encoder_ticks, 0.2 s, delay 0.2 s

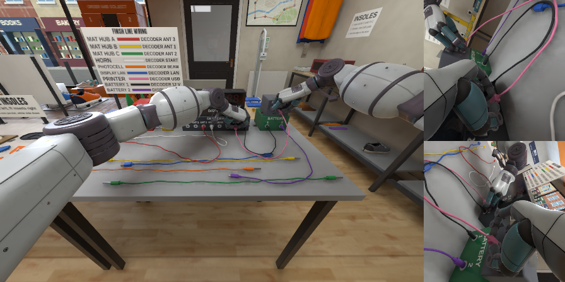R joints 128 48 -82 60 124 -64 -90, 974 -350 121, 48 6 -87, 3 100 9, 5, tips 25 39 134, 37 73 135, 8 55 78. L joints 123 17 -85 67 94 -43 -52, 971 -132 31, 49 -7 -87, -2 100 -9, 5, tips 26 -40 133, 28 -75 135, 9 -56 79. Torso joints 277. Base. Head 0 33. Camera 267 0 396, 84 0 -55, 0 -100 0
3506,2589,1114,2735,3454,1316,1021,5,25,39,134,37,73,135,8,55,78,3442,2236,1086,2806,3122,1556,1459,5,26,-40,133,28,-75,135,9,-56,79,277,0,0,2048,2048,2424

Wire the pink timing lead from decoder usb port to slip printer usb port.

3527,2558,1087,2690,3446,1220,1079,8,24,38,133,30,78,135,8,54,89,3422,2226,1121,2763,3226,1490,1425,7,26,-39,133,28,-77,135,9,-56,79,279,0,0,2048,2048,2424
